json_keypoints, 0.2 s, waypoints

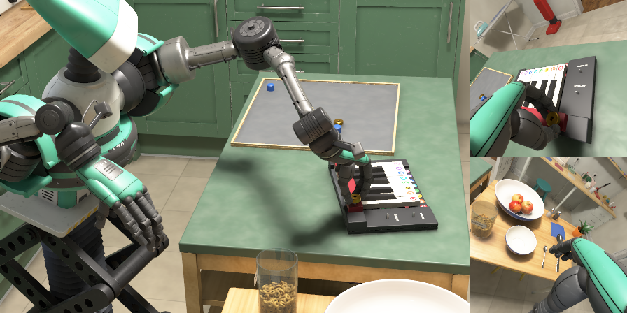R 402 -332 219, 1 0 -100, 100 1 1, 96, tips 15 -12 123, 21 106 124, 4 106 125, -13 107 122, -28 104 102. L 622 165 65, 1 0 -100, -39 -92 -1, 16, tips 17 -32 124, 24 -64 125, 7 -62 124, -10 -43 56, -22 -42 51. Base. Camera 1086 -1215 915, -42 78 -46, 89 45 -4
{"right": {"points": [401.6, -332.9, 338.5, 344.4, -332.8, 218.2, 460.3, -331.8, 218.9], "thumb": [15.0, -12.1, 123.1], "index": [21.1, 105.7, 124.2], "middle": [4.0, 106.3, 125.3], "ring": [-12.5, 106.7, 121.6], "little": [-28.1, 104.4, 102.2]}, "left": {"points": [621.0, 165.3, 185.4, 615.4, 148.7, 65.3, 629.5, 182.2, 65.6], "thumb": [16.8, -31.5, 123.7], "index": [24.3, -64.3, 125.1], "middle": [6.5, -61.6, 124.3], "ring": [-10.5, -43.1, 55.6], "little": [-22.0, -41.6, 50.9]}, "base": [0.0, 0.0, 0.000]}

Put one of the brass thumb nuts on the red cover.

{"right": {"points": [402.0, -331.6, 338.1, 344.1, -331.6, 218.1, 460.1, -331.6, 218.1], "thumb": [14.9, -12.0, 123.1]}, "left": {"points": [620.3, 166.8, 182.0, 615.1, 156.9, 62.1, 626.4, 175.8, 62.0], "thumb": [17.7, -55.5, 114.7], "index": [21.9, -50.5, 120.3], "middle": [5.8, -54.4, 121.2], "ring": [-10.2, -42.8, 55.6], "little": [-21.6, -41.6, 50.8]}, "base": [-0.1, 0.2, 0.000]}
